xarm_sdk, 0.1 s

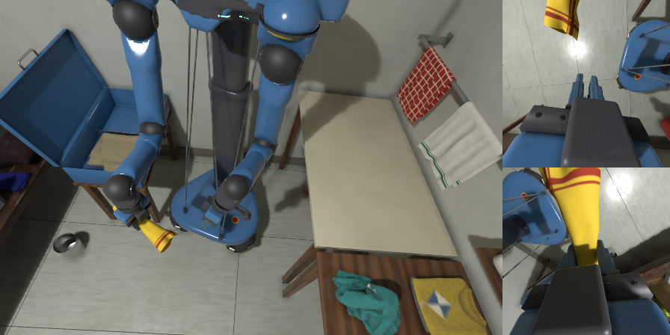R 465 -79 377, 0 0 -100, 98 -21 0, 38. L 399 133 409, 24 -34 -91, -97 1 -26, 14. Base. Camera 687 317 1215, -57 -12 -81, -34 93 10
right.set_servo_cartesian([465.0, -79.1, 376.9, -179.8, -0.1, 78.1])
right.set_gripper_position(344)
left.set_servo_cartesian([398.7, 133.2, 409.2, -164.0, -19.1, -95.7])
left.set_gripper_position(124)
base.move(0.0, 0.0, 0.0)

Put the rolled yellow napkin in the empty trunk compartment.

right.set_servo_cartesian([464.9, -79.3, 377.3, -179.9, -0.1, 78.1])
right.set_gripper_position(306)
left.set_servo_cartesian([398.6, 133.0, 409.3, -164.0, -19.1, -95.7])
base.move(-0.8, -1.5, -1.4)
